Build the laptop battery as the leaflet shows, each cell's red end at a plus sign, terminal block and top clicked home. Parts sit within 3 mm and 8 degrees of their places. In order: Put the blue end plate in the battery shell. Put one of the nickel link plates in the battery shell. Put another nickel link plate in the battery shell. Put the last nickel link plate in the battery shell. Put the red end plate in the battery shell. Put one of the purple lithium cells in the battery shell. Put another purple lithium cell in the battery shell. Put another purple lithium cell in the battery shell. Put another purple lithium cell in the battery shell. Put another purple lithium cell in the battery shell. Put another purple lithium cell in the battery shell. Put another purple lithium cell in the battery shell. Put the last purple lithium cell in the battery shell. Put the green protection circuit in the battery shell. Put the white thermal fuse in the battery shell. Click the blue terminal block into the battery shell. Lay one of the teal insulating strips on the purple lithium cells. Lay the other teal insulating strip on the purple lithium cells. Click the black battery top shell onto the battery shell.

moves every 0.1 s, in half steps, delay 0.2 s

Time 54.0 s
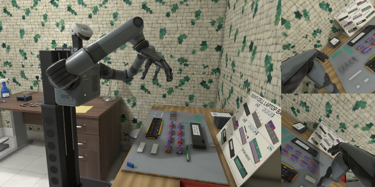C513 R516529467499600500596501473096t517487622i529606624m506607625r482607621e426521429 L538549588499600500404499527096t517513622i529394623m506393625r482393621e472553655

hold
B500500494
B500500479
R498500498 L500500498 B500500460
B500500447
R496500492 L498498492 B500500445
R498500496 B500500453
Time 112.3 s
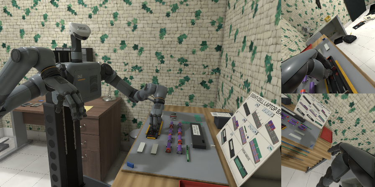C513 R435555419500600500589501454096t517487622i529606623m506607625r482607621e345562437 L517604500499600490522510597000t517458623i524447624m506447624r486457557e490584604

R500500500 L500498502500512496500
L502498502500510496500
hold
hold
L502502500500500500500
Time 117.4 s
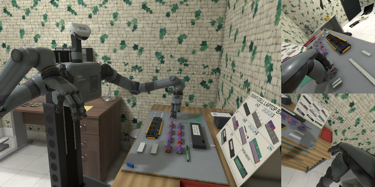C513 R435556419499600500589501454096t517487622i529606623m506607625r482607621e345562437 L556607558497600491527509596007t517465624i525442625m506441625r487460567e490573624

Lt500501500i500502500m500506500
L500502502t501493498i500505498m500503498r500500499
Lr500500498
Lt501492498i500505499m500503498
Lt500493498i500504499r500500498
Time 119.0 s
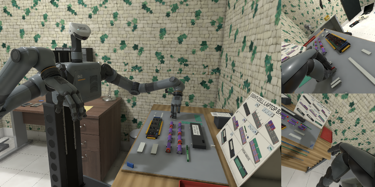C513 R435556419500600500589501454096t517487622i529606623m506607625r482607621e345562437 L556607558498600491527509596000t517460623i524447625m506446625r487459562e490574624

L500494502t502483493m500510495r500500499
L500482502
L500464502t503481493i499512495r500500499
L496452496t503480492i499513495m500509495r500500499
L484456473500500502500
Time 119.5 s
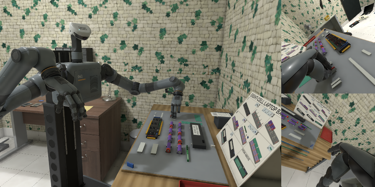C513 R435556419499600500589501454096t517487622i529606623m506607625r482607621e345562437 L556603558497600491526509596000t517460623i524447624m506447624r487459560e490572624

L471464448500500504500t503478491i499514494m500510495
L460472426500500504500t504477490i499515493m500510494r500500499
L451478413502500504500
L447484405502500506500t504476489i499515493m500511494r500499499
L442488399500500506500t504475488i499516493m500512494r500499499
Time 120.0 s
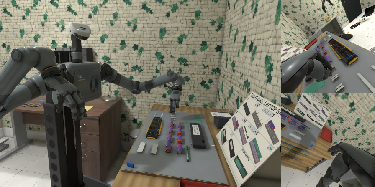C513 R435556419499600500589501454096t517487622i529606623m506607625r482607621e345562437 L547593543495600493526509596000t517459623i524447625m506447624r487459559e493572620

L442494397500500504500t504474487i499516492m500512493
L442498397498500504500t505473487i499517492r500500499
L442500397498500504500t505472486m500513492
L442504397500500504500
L442506401500500504500t505471485i499518491m500514492
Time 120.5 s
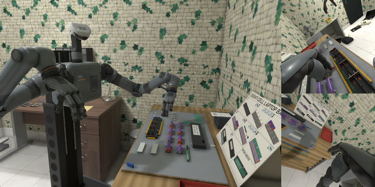C513 R435556419499600500589501454096t517487622i529606623m506607625r482607621e345562437 L531592514490599493526509596000t517459623i524447625m506447624r487458558e495575607

L447510405500500504500t505470484i498519491r500499499
L453514416500498504500
L458518428498498504500
L467522444498500502500
L478526459500500502500
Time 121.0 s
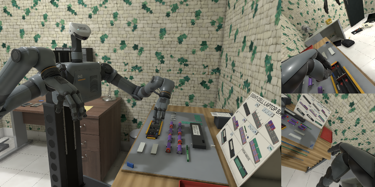C513 R435556419499600500589501454096t517487622i529606623m506607625r482607621e345562437 L518594492486599495525509596000t517459623i524447625m506447624r486457557e496577591

L489528477
L496526492
L498518500
Li498520490
hold
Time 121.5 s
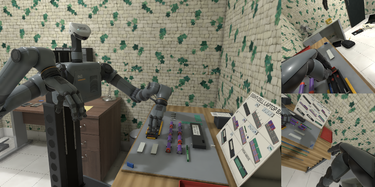C513 R435556419499600500589501454096t517487622i529606623m506607625r482607621e345562437 L514602484485599494525509596000t517459623i524447625m506447624r486457557e494579587

L500500500
hold
hold
L500504502496500502500
L498508502
L498508502498500502500
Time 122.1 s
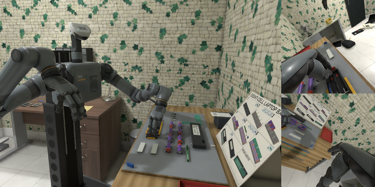C513 R435556419499600500589501454096t517487622i529606623m506607625r482607621e345562437 L513602484484598493525511596000t517459623i524447625m506447624r486457557e494580588

L500508500
L500506496
L500502494
L500504492
L500504492
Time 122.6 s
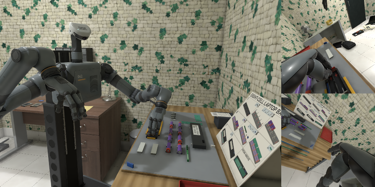C513 R435555419500600500589501454096t517487622i529606623m506607625r482607621e345562437 L513604483483598492525512596000t517459623i524447625m506447624r486457557e493581588

L500502494
L502500494
L508500498
L510500501
L510500505498494498500
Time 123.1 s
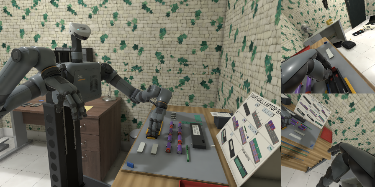C513 R435555419500600500589501454096t517487622i529606623m506607625r482607621e345562437 L514604483483598493525511596000t517459623i524447625m506448624r486457557e494580586

L510500507498492494500
L508500506497502488500
L506502504497514484500
R504500500 L504502502497516484500
L504500502497510486500
